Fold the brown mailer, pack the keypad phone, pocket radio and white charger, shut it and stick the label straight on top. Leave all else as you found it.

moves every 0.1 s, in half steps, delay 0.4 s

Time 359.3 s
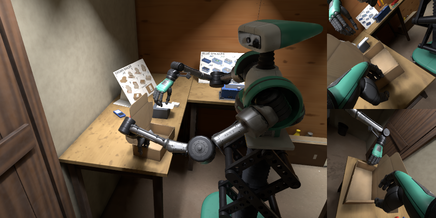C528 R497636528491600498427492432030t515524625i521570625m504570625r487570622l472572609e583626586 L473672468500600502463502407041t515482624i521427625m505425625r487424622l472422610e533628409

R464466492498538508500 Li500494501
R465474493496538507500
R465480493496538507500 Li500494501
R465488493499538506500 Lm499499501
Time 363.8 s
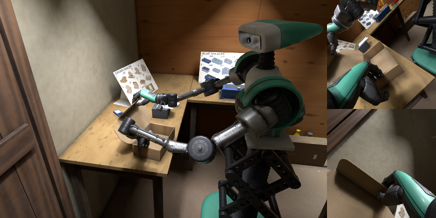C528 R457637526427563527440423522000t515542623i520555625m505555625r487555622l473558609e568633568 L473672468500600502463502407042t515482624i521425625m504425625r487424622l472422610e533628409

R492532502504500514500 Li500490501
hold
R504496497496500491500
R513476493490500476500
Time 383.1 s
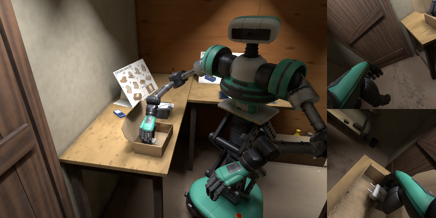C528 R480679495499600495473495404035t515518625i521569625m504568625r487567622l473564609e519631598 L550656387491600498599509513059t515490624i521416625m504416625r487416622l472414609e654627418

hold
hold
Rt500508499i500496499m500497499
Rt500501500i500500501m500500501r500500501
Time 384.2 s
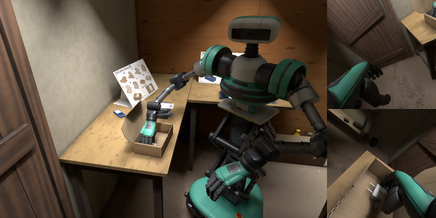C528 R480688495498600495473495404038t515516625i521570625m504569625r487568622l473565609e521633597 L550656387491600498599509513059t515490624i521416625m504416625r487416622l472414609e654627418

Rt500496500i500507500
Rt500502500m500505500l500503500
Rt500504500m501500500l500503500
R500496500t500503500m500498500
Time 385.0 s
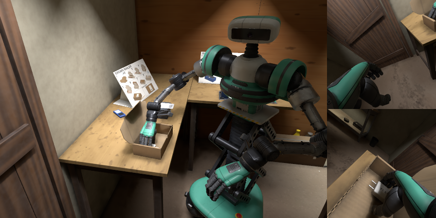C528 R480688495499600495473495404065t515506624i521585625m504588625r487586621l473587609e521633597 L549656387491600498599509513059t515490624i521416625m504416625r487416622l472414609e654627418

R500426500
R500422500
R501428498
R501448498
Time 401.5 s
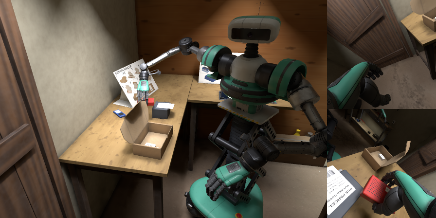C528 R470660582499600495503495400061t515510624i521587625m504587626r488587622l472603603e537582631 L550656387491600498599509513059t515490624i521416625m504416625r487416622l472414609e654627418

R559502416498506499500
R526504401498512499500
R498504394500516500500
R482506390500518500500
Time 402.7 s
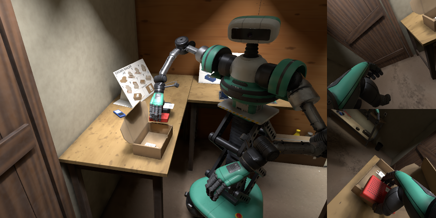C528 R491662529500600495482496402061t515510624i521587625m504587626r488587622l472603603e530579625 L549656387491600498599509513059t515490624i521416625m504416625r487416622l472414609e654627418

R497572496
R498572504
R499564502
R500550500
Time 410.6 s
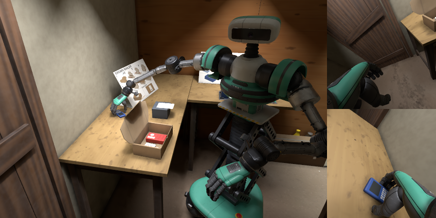C528 R417690594492600505422497438060t515505624i521580625m504581625r488581622l472582609e514607608 L550656387491600498599509513059t515490624i521416625m504416625r487416622l472414609e654627418

Rt500507500i500495500m500495500r500495500l500495500
Rt500507500i500495500m500495500r500495500l500495500
R500502500t501507500i500494500m500495500r500495500l500495500
R500490500t501502500i500494500m499500500r500495500l500495500
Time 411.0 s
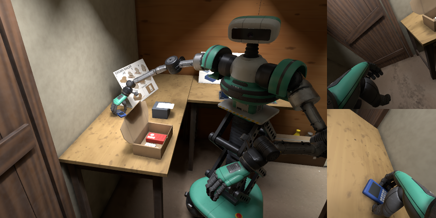C528 R417690594492600505422497438053t515507624i521575625m504575625r488576622l472576609e514607608 L550656387491600498599509513059t515490624i521416625m504416625r487416622l472414609e654627418

R500476500t501506500i500498499m500499499r500499500l500497500
R500454500t500512500i500496499m500498499r500499500l500499500
R501438498t500519498i500494498m500496499r500498499
R500428500i500492498m500496499
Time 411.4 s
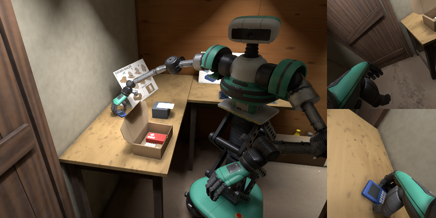C528 R417689594492600505422497437045t515510624i521570626m504570626r488569622l472568609e514607608 L550656387491600498599509513059t515490624i521416625m504416625r487416622l472414609e654627418

R500432500t499518498i500490498m500494499l500499500
R500458500
hold
hold
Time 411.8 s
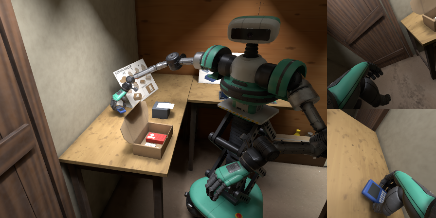C528 R417679594492600505422497437043t516511625i521570626m504570625r487569622l472566609e515602612 L549656387491600498599509513059t515490624i521416625m504416625r487416622l472414609e654627418

hold
R534490496500488500500
R567480489500474500500
R586474487500466500500
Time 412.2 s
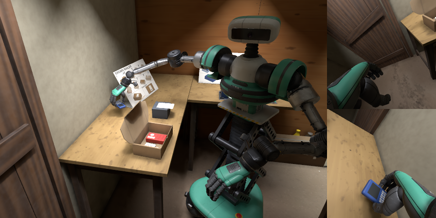C528 R417672594492600505422497437043t515511625i521569626m504569626r487569622l472565609e517598615 L550656387491600498599509513059t515490624i521416625m504416625r487416622l472414609e654627418

R590474485498464499500
R592476486498462499500
R593476484499462497500t498518498e550466534
R594476482499462497500
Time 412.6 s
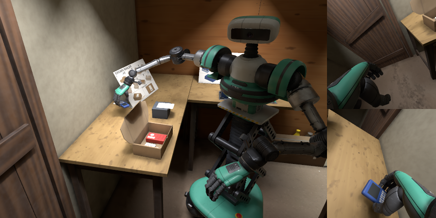C528 R424670593491600504428497431043t515511625i521569626m504569626r487569622l472565609e521594620 L549656387491600498599509513059t515490624i521416625m504416625r487416622l472414609e654627418

R596476481499462497500
R602478480499464497500
R604482476498464499500
R606488473498466499500
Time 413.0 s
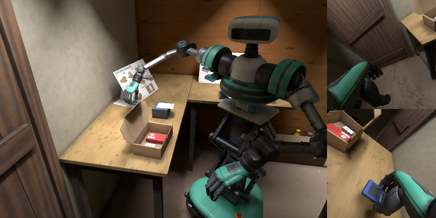C528 R445665589490599502452497412043t515511625i521569626m504569626r487569622l472565609e532585628 L549656387491600498599509513059t515490624i521416625m504416625r487416622l472414609e654627418

R606492471499468497500
R606496468499470497500
R601498464499474497500
R591500449499478497500
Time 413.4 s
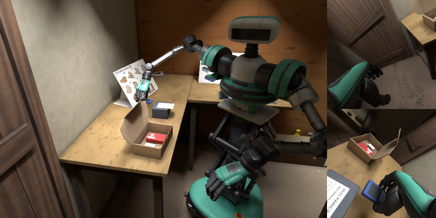C528 R464661585490599499474497404043t514511625i521569626m504569626r487569622l472565609e544578633 L549656387491600498599509513059t515490624i521416625m504416625r487416622l472414609e654627418

R578502431498484499500
R549504413498494499500
R521506402501504498500
R497508396501512498500
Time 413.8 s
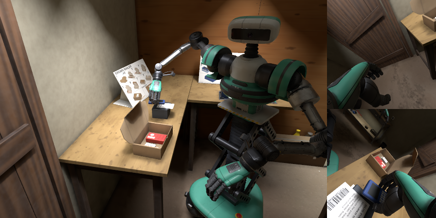C528 R486660578490600497495497400043t514511625i521569626m504569626r487569622l472565609e555573636 L549656387491600498599509513059t515490624i521416625m504416625r487416622l472414609e654627418

R483506393500516500500
R476506392499518502500
R476506392497518501500
R476506392497518501500
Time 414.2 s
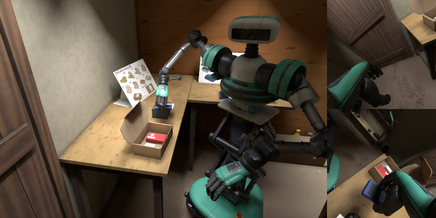C528 R497661558491600497499497400043t514511625i521569626m504569626r487569622l472565609e552571634 L550656387491600498599509513059t515490624i521416625m504416625r487416622l472414609e654627418

R475506394499518502500
R474506397499520502500
R474512404499518502500
R480536435498512504500
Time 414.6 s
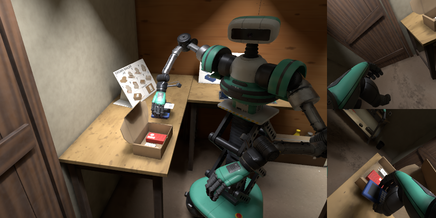C528 R493663535492600498486497401043t514511625i521569626m504569626r487569622l472565609e534575627 L549656387491600498599509513059t515490624i521416625m504416625r487416622l472414609e654627418

R491560470501506503500
R498568492
R500562500499502502500
R501548503
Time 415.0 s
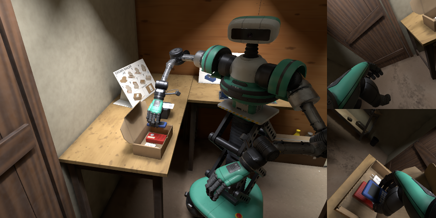C528 R488666514492600499474497403043t514511625i521569626m504569626r487569622l472565609e520596619 L549656387491600498599509513059t515490624i521416625m504416625r487416622l472414609e654627418

R499534502
R499518502
hold
hold
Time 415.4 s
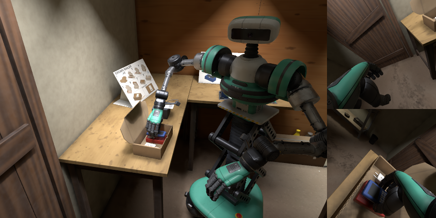C528 R487679512491600499472497404043t514511625i521569626m504569626r487569622l472565609e518606614 L549656387491600498599509513059t515490624i521416625m504416625r487416622l472414609e654627418

hold
R499506502t501514499i500494499m500496499r500498500
Rt500505500i500498500m500499500r500499500
R499502502t500499500i500501500m500501500r500501500l500501500
R499496502t500499500i500501500r500501500l500502500
R499478502t500498500i500502500m500502500r500502500l500503500
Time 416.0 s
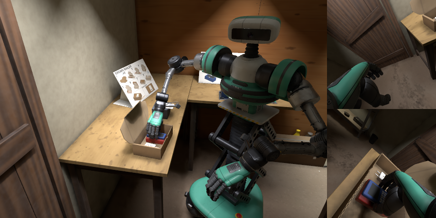C528 R487682512490600499472496404043t514511624i521569626m504569626r487569622l472565609e518608614 L550656387491600498599509513059t515490624i521416625m504416625r487416622l472414609e654627418

R499454502t500498500i500502500m500503500r500503500l500503500
R500432500t500495500i500507500m500507500r500508500l500507500
R503424499t501492500i500515500m500515500r500515500l500517500
R504430502t501496500l500516501
R504446505t501501499i500509499m500508499l501511500
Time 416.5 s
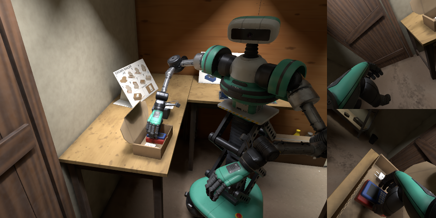C528 R487679512491600499472496404047t514508625i521571626m504571626r487571622l472567609e518607614 L549656387491600498599509513059t515490624i521416625m504416625r487416622l472414609e654627418

R503468504t500504500
Rt500505500l500503499
hold
Rt500502500
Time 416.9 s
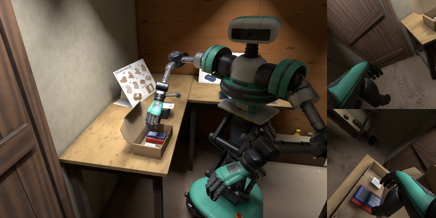C528 R487664513490600499472496404067t515502625i521585626m504585626r487585622l472584610e519600616 L550656387491600498599509513059t515490624i521416625m504416625r487416622l472414609e654627418

hold
B501502496
B502505487
B502509476
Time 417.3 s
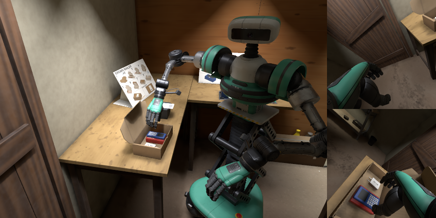C528 R488661513491600499472496404063t515508624i521586625m504586625r487586622l473588609e519598617 L549656387491600498599509513059t515490624i521416625m504416625r487416622l472414609e654627418

B504513466
B505517457
B506520448
B507523441
B509526434
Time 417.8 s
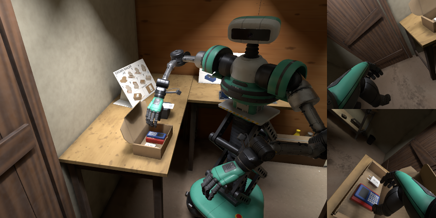C528 R488662516491600499468496405063t515508624i521586625m504586625r487586622l473588609e524598619 L545656387491600499599509509059t515490624i521416625m504416625r487416622l472414609e651627415

R500500500 B510528428
B510529424
B511530421
B511531419
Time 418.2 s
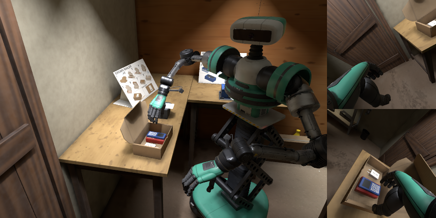C528 R490661526491600501455496411063t515508624i521586625m504586625r487586622l473588609e541598623 L528656391491600500599509494059t515490624i521416625m504416625r487416622l472414609e636627402

B511531419
B511531420
B511530421
B510529424
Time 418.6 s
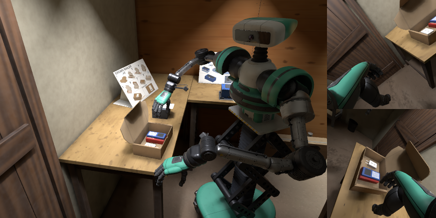C528 R496661539491600502438496421063t515508624i521586625m504586625r487586622l473588609e567598624 L506656399491600502596509475059t515490624i521416625m504416625r487416622l472414609e611627388

B509527430
B508525436
B507522442
B506519450
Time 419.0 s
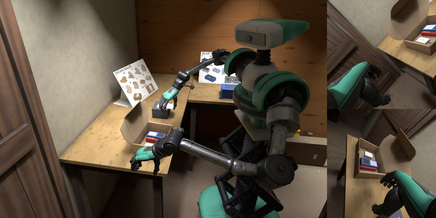C528 R506661554492600505421496439063t515508624i521586625m504586625r487586622l473588609e595598619 L482656415492600504588509452059t515490624i521416625m504416625r487416622l472414609e581627379

B505516459
B504513468
B503509478
B501504488
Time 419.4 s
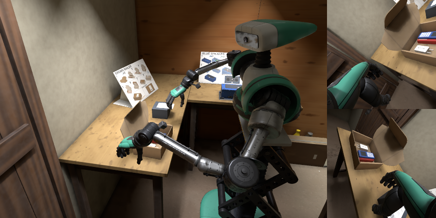C528 R517661564493600506410496456063t515508624i521586625m504586625r487586622l473588609e617598610 L465656433493600505576509436059t515490624i521416625m504416625r487416622l472414609e556627377

hold
hold
hold
hold
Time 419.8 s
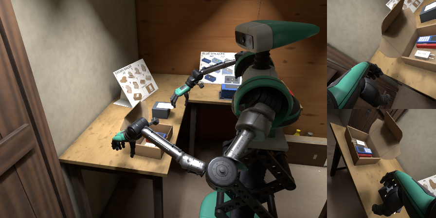C528 R523661568494600507406496467063t515508624i521586625m504586625r487586622l473588609e627598603 L457656444494600506568509427059t515490624i521416625m504416625r487416622l472414609e543627378

hold
R479486493495514497500t500506500i500494500m500495500r500495500l500494500 L493480517501488494500t500495500i500505500m500505500r500505500l500504500
R460472490489528492500t500511500i500489500m500489500r500489500 L488460535504476488500
R449468489487534491500t500504500i500497500m500499500r500494500l500495500 L483450543503470486500t500495500i500505500m500505500r500505500
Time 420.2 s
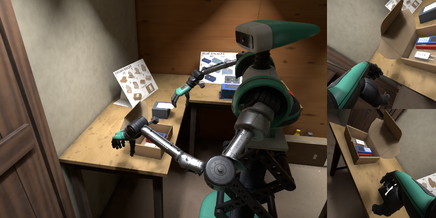C528 R525661569494600507405496468063t515508624i521586625m504586625r487586622l473588609e628598603 L457656446494600506567509426059t515490624i521416625m504416625r487416622l472414609e543627378

R449468489487534491500i500499500m500499500r500499500 L483450543504468484500t500496500i500505500m500505500r500505500l500503500
R449468489489534492500t500503500i500496500m500497500r500497499l500495500 L484450542504468484500t500496500m500505500l500504500
R452468488489534492500t500504500i500495500m500495500 L485454540504468484500t500501500i500501500m500501500l500504500
R452466488489532492500i500495500m500495500r500496500 L484460542503468486500t500493499i500504499m500502499
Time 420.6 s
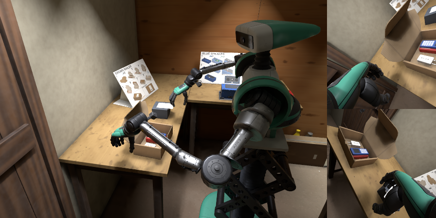C528 R520659568497600503403498478054t515512624i521581625m504581625r487582622l473583609e624603603 L456652449497600507574507433052t515487624i521420625m504419625r487420622l472417610e539627381

R452466488486532492500t500503500m500499500 L484466542503468486500t500499500i500501500m500501500
R450468487486534492500t500509499i500496500m500498500 L484472542503468486500t500496500i500503500m500502500
R450470487489534492500t500501500i500499500m501500500 L484478542504470484500t500492499i500505500m500503500
R447468485489532492500i500501500m500499500 L484484542504470484500t500501500i500499500m500500501
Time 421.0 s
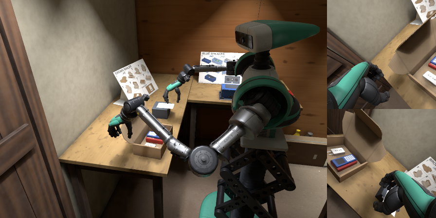C528 R510652565504600493400504503045t515516624i521576625m504577625r487577621l473578609e611613601 L453642458508599510588498452044t515483624i521424626m504424625r487424622l473421610e531625392

R443468483489532492500i500502500 L486490543503468486500t500502500m500499500
R434468478489534492500 L486494543505468487500
R427470472489534492500 L485498540505468487500
R414472465490528493500 L489510537503470486500
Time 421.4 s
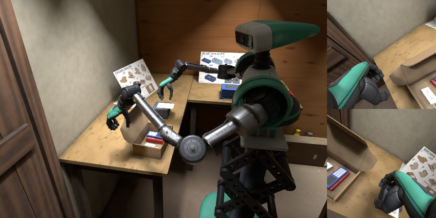C528 R499645562507598482404512526036t515523624i521573625m504575625r487575622l473577609e596617596 L449636467516597516596488474037t515479624i521427625m504426625r487424622l473422610e523622403

R408478460491524495500e412472437 L494524533502474488500
R412492457493520496500e421470435 L504540518502484492500
R424508459495516497500 L512548502
R462532470498510499500 L511534497
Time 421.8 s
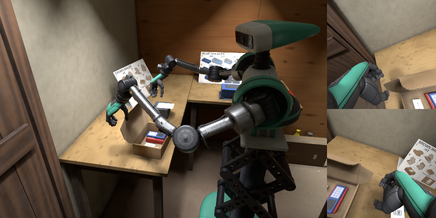C528 R488639558508596472413520545040t515519624i521575625m504575625r487575622l473577609e578617587 L447634476522595523598479494040t515480624i521425625m504425625r487424622l473422610e519619415

R496546486
R510538499
R505514503499500502500
hold
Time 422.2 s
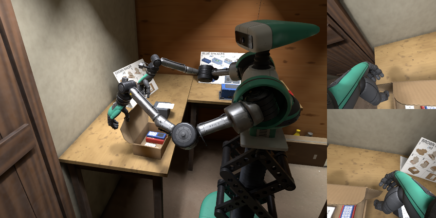C528 R469636549508593464423528557040t515519624i521575625m504575625r487575622l473577609e561611573 L447640481525593528595471509041t515481624i521425625m504425625r487424622l473422610e520621419

R500500500
hold
hold
R504500502
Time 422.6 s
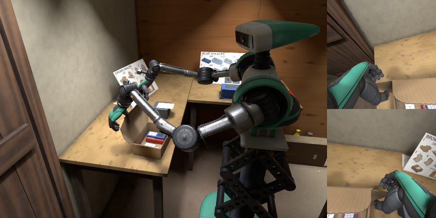C528 R467643546507593463425529559040t515519624i521575625m504575625r487575622l473577609e562615572 L447643481525593528595472509041t515481624i521425625m504425625r487424622l473422610e520622418

hold
hold
hold
R504514493t500505500i500495500m500495500r500494500l500495500 L505516503t500496500i500505500m500505500r500506500l500504500
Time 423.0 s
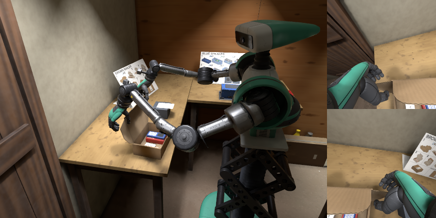C528 R466643546506593463425529559040t515519624i521575625m504575625r487575622l473577609e562615572 L447643481525593528595472509041t515481624i521425625m504425625r487424622l473422610e520622418

R507530488 L511530508
R508532486t500505500r500494500l500495500 L513532509t500496500i500505500m500505500r500506500
R504524488t500504500i500495500m500495500r500494500l500495500 L510524507t500497500i500505500m500505500r500506500l500504500
R504516493t500504500i500495500m500495500r500494500l500495500 L507516504t500497500i500505500m500505500r500506500l500504500
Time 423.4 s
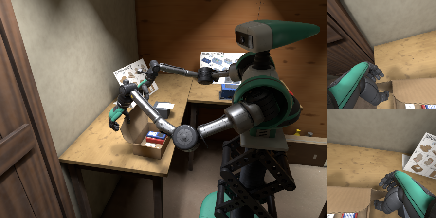C528 R467643546506593463425529559040t515519624i521575625m504575625r487575622l473577609e562615573 L447643481525593528595472509041t515481624i521425625m504425625r487424622l473422610e520622418

R502508496t500504500r500499500l500495500 Li500505500m500505500r500506500l500504500
Rt500504500i500495500m500495500l500495500 L501502498t500497500i500505500m500505500r500506500l500505500
Rt500504500i500495500m500495500l500495500 L500500500t500497500i500505500m500505500r500506500l500505500
Rt500504500i500495500m500495500l500495500 Lt500497500i500505500m500505500r500506499l500505500
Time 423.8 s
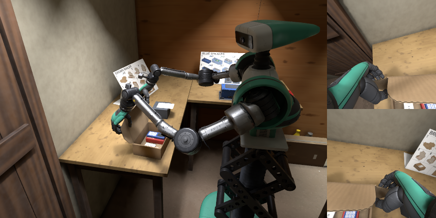C528 R468649544506593463425529559030t515525624i521569625m504569625r487569622l473571609e563618572 L449649483525593528595472509031t515476624i521431625m504431625r487431622l473427610e522625418

Rt500505500i500495500m500495500l500495500 Lt500496500i500505500m500505500r500500499l500506500
Rt500505500i500495500m500495500l500501500 Lt499496500i500505500m500505500l500506500
Rt500505500i500495500m500495500 Lt499496500i500505500m500505500l500506500
R503498499500506500500t500505500i500495500m500495500 L503498499500494500500t500496500i500506500m500505500
